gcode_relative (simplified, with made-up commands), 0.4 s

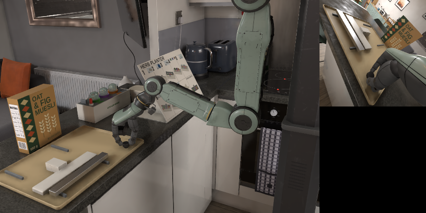R 512 119 31, 6 -5 -100, 86 51 3, 10, tips 20 34 149, 21 75 151, 8 52 89, -13 48 80. Base. Camera -173 976 603, 48 -80 -37, -86 -50 -4

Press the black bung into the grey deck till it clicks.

G91 G1 X0.0 Y0.0 Z0.0 A0.0 B0.0 C0.0 S0.0
M100 (thumb) 5.1 33.2 -19.6
M100 (index) 6.3 -30.0 -20.5
M100 (middle) 0.0 -0.7 -5.4
M100 (ring) 0.0 0.1 -4.0
